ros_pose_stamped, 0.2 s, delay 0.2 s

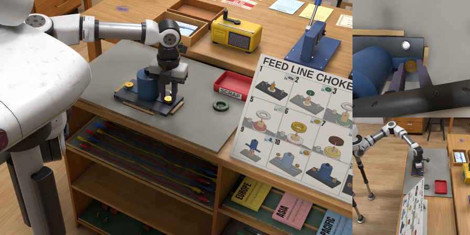R 747 25 50, 0 -1 -100, 35 -94 1, 24. Base. Camera -223 -704 929, 64 46 -62, 59 -80 2
pose: {position: {x: 0.7468, y: 0.0251, z: 0.0500}, orientation: {x: 0.984, y: 0.175, z: 0.001, w: 0.003}}
gripper: {position: 0.0239}
base: {forward: 0.0000, left: 0.0000, turn_left: 0.000}

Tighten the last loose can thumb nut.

pose: {position: {x: 0.7467, y: 0.0252, z: 0.0502}, orientation: {x: 0.952, y: -0.306, z: 0.003, w: 0.002}}
gripper: {position: 0.0126}
base: {forward: 0.0001, left: -0.0001, turn_left: 0.000}
